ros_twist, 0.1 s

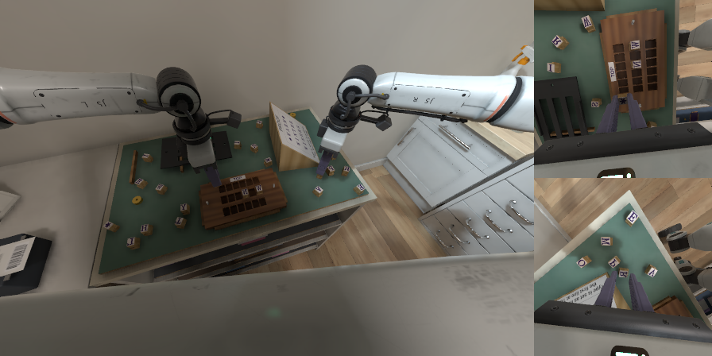R 471 -210 60, 0 0 -100, -84 54 0, 29. L 437 120 84, 0 0 -100, -97 -23 0, 20. Base. Head -5 56. Camera 141 -6 511, 56 -4 -83, -8 -100 0

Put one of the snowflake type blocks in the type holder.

right_twist: {linear: {x: 0.000, y: 0.000, z: 0.000}, angular: {x: 0.00, y: 0.00, z: 0.00}}
right_gripper: {position: 0.029}
left_twist: {linear: {x: -0.003, y: -0.010, z: -0.012}, angular: {x: 0.00, y: 0.00, z: 0.00}}
left_gripper: {position: 0.014}
cmd_vel: {linear: {x: 0.000, y: 0.000}, angular: {z: 0.00}}
head: {pan: 0.00, tilt: 0.00}
